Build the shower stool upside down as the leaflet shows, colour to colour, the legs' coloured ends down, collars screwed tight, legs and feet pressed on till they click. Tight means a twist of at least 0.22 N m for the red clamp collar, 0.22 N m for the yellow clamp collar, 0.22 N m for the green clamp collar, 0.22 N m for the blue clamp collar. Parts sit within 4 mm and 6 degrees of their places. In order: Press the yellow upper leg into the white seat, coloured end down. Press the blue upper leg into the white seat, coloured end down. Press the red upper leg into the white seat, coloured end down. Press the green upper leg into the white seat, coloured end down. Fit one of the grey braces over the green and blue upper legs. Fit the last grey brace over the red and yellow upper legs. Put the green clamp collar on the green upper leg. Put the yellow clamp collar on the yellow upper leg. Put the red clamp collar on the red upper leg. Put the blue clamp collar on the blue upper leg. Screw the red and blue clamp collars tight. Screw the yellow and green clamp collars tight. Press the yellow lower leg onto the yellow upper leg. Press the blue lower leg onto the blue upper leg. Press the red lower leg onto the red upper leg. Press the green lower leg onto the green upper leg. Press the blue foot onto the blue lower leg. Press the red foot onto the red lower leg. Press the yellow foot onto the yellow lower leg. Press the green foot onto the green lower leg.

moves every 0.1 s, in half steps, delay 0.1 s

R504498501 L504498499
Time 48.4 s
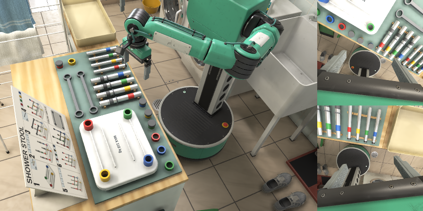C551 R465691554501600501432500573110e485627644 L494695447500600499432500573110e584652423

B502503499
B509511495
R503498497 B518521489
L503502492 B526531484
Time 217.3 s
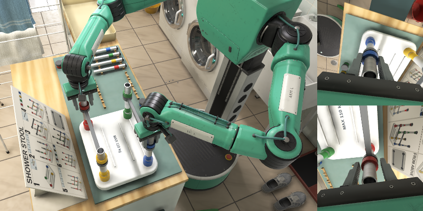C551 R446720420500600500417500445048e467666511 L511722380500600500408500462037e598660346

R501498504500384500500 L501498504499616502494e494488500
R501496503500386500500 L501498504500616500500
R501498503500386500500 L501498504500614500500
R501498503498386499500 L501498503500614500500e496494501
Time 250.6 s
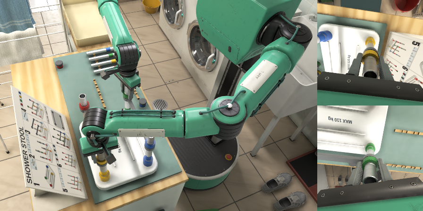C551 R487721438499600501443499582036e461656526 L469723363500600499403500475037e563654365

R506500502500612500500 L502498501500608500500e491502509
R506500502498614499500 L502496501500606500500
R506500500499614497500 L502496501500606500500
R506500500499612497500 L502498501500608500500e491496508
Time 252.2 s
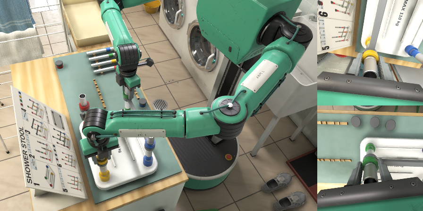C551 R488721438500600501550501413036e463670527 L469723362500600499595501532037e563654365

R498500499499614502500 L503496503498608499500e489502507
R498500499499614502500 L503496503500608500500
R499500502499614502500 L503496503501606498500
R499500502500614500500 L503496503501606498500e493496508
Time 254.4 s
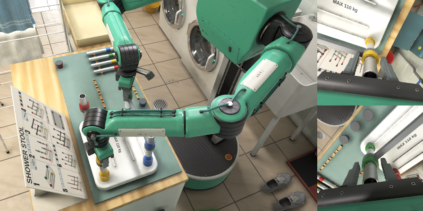C551 R488721438499600501493501400050e464673528 L469723363499600499552500415050e563653365

R502498501500386500500
R502498501500386500500
R502498501500386500500
R501496503500386500500
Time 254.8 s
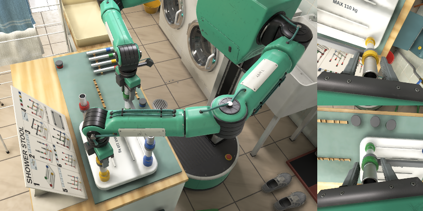C551 R488721438500600501568501427050e463669527 L469723363499600499552500415050e563653365

R501498503500384500500
R501492503497402501500
R501482503491432501500
R500470506486454497500
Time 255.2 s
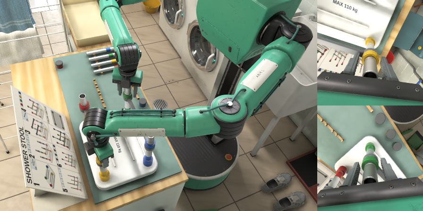C551 R487721438499600500600501496050e462665528 L469723363499600499552500415050e563653365

R497462516486462497500
R492456531486464497500
R488458542486464497500
R482466555485464495500
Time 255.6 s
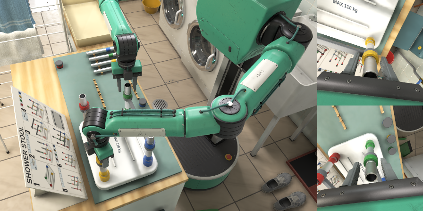C551 R486714441502600491597500526050e460662536 L469723363499600499552500415050e563653365

R480480567487464494500
R477496575487464494500
R478508577488464492500
R478516579488464492500
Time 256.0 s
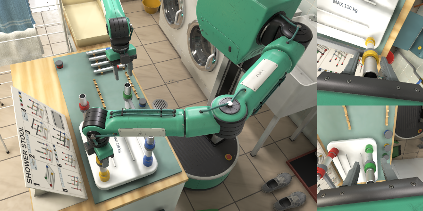C551 R482710454510598483586500550050e461661555 L469723363499600499552500415050e563653365

R478520577489462490500
R478526577491462491500
R479526575491464491500
R479528575491464489500
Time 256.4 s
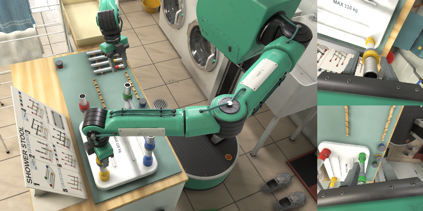C551 R477714470522595479570500571050e465663575 L469723363499600499553500415050e563653365

R481532576491462489500
R481534576493462489500e521500545
R481532576494464487500e518498535
R479534575494464487500e516502528
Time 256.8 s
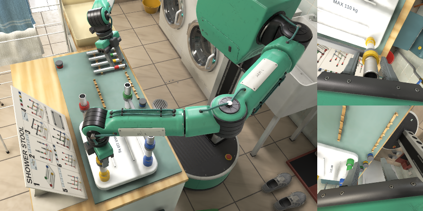C551 R472721486536591480549500587050e471663588 L469723363499600499553500415050e563653365

R481536576494462487500e513506519
R481538576496462486500e509510511
R482538574498462487500e504506506
R482540572498464487500e501510498
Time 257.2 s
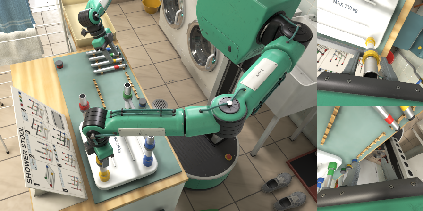C551 R468728501549586487525501597050e474663594 L469723363499600499553500415050e562653365

R480540571498464487500
R482544572500462487500
R484548568502462488500
R486548561503462486500
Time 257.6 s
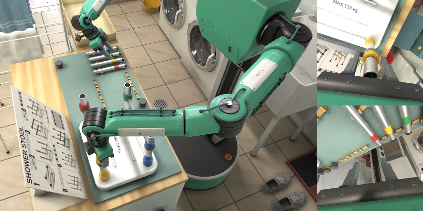C551 R463737516559580500499501600050e475665594 L469723363499600499552500415050e563653365

R487542551503464486500
R491534539504464487500
R497526528504462487500
R499514516503470491500
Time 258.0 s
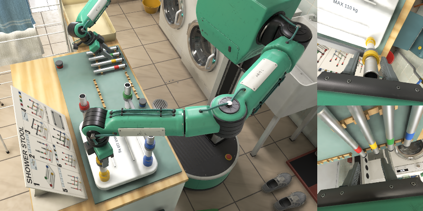C551 R460746527565574517473501596050e473670589 L469723363499600499552500415050e563653365

R500504506
R504500501502496501500
R504498501
hold
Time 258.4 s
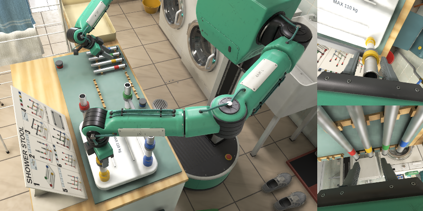C551 R459749529565570527460501592050e472672585 L469723363499600499552500415050e563653365

hold
hold
R503498497 L505500497
hold
hold
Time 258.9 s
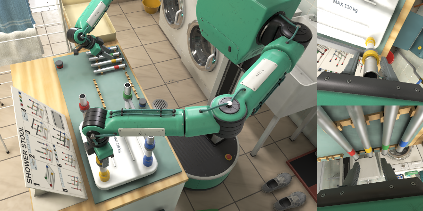C551 R459749529565571528460501592050e472672585 L469723363500600499552500415050e563653365

hold
R503534499500500500484
R501568496
R503572497
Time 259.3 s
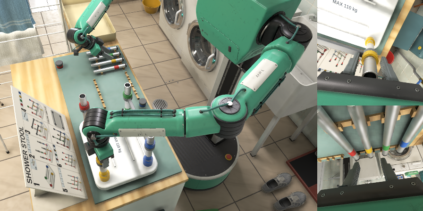C551 R459751529565571528460501592042e472673584 L469723363499600499553500415050e563653365

R503548499
R503522499
hold
hold
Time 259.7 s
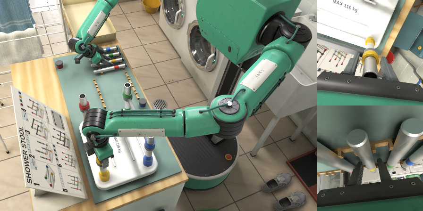C551 R459762529566570528460501592034e472678580 L469723363500600499552500415050e563653365

R502498501500500500500
R502498501
R503498499500500500466
hold
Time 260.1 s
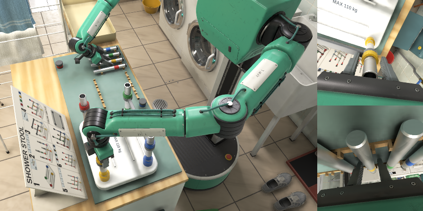C551 R459762529566570528460501592034e472679580 L469723363499600499553500415050e563653365

hold
hold
R503494499499498502500
R503482499495494509500 L508494503
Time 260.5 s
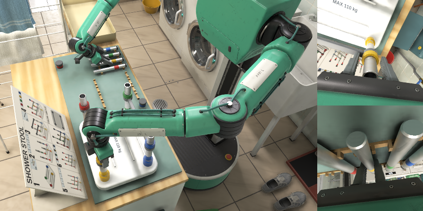C551 R459762529566570528460501592018e472679580 L469723363500600499552500415050e563653365

R499468496492490516500 L511488506
R499448489491488522500 L513484506
R499432483489488522500 L515486507
R499414470489490522500 L521486507501494498500
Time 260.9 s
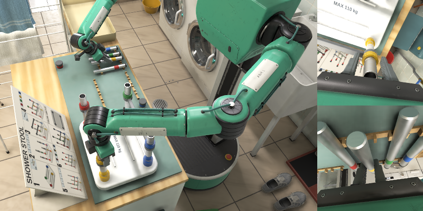C551 R458757528556578528455501589018e472674585 L470721364499600499553500415050e564652364

R501404458489490520500e494456513 L525486506502486494500
R503404442489488520500 L527484507504484495500
R504410430487488519500 L530484506504484495500
R506418418487488519500 L535484503504482495500
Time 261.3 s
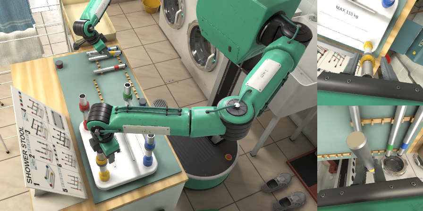C551 R458739520542587525447501585018e472665589 L474719365502600500559499419050e567651361

R507424410487488521500 L539484503504482495500
R507432403487488521500 L544484500503484497500
R508438399485488518500 L543484497503484497500
R508442395485488518500 L545488492506482496500
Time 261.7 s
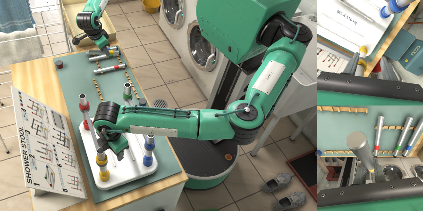C551 R459723502526595519440500580018e468662582 L482716366505600503568499427050e572650357

R508446393485488518500 L545492485506482496500
R507450391483488520500 L546496482506482496500
R509452389483488520500 L547496480505484497500
R509454389484488518500 L546496477505484497500e534494482
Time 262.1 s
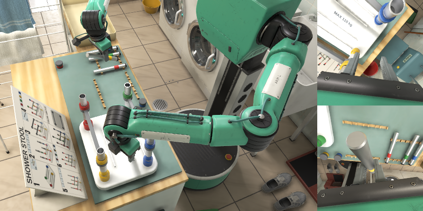C551 R460712480512599511433500574018e463661567 L490714363507600507577499436050e580650352

R510456387482488517500e485484413 L542494474503484497500e530494485
R508458387482488517500 L541494472504482495500
R508458387482488517500 L541496472506482496500
R509460385482488517500 L541494472505484497500
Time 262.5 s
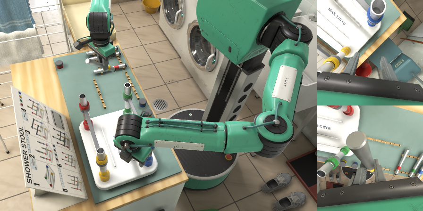C551 R462703456499600499427500568018e460658550 L499713358508599511584499446050e588649348

R511462386482488517500 L539492471505484497500
R511464386480488516500 L538492468505482497500
R511466386480488516500 L538492468505482497500
R509466385480488515500 L539488471505484497500
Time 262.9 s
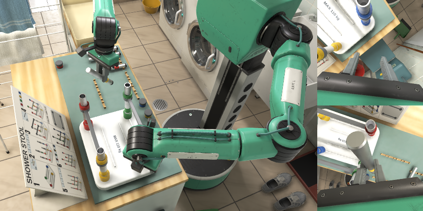C551 R463696432488598486421499562018e460655532 L507713351508598516590499457050e596650345

R509466385478488514500 L540488473505484497500e530496491
R509470383478488514500 L540488473505484497500e532494492
R509472383478488514500 L538488475505482497500e530496493
R509474383478488514500 L532490479505482497500e523500495
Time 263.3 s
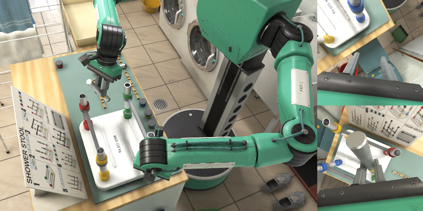C551 R465689407480594471416500555018e463653515 L515711345507598521595500468050e604649343

R509474383477490513500 L528490484504484499500e523500495
R510482387477490513500 L526490485506484500500e518500496
R509488391477488513500 L526488485506484500500
R509492404477488511500 L520488490505482497500
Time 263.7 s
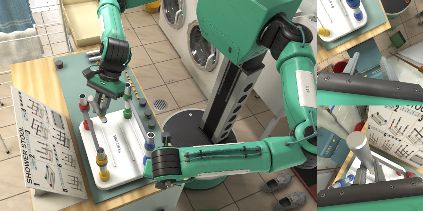C551 R468685382475586456412499548018e469652499 L521709340505597525598500480050e611648342

R507500422477488511500 L516494495505482497500
R503502442475488511500 L511494497504484499500
R501504460478488509500 L511492497504484499500
R501502484485492506500
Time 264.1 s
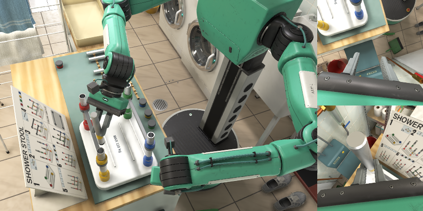C551 R470684364473576441408499540018e475654490 L525708337503595530600500492050e615648341

R501500498 L506496502502496501500
hold
hold
hold
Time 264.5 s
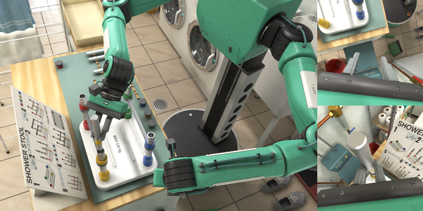C551 R469685361474571435407499537018e475656490 L526707337501595531600500497050e617649341

hold
R500498506 L498498506
R499498508 L497496508
R499498508
hold
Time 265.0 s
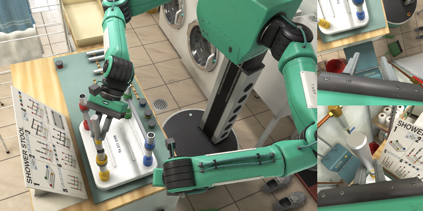C551 R469685362474571435407499537018e475656490 L525707338501595531600500497050e616649341

hold
R504502501
R504508499497500501500
R504508501
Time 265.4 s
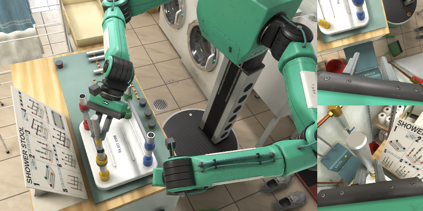C551 R470686362474571435407499537018e475656491 L525707338501595531600500497050e616649341

R501504503
R501506504 L501498504
R501510504
hold
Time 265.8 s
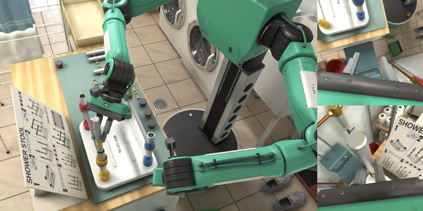C551 R470688361473571434407499537018e475657491 L525707338501595531600500497050e616649341

hold
R501498504
hold
R501500503
R501514503
R501530503
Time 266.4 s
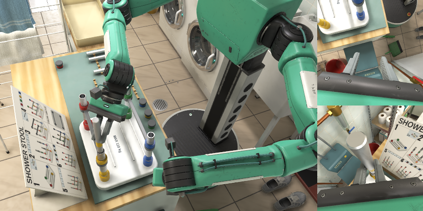C551 R470689361473571434407499537018e475658491 L525707338501595531600500497050e616649341

R501538504e508530496
R501534504
R501532504
R501526503
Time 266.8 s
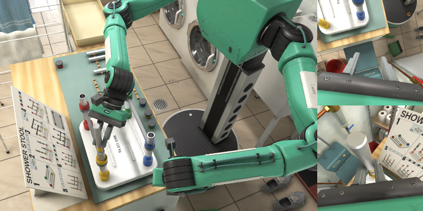C551 R470697361473571434407499537019e476662491 L525708338501595531600500497050e616649341

R503526505
R501532504
R499532502
R501528504
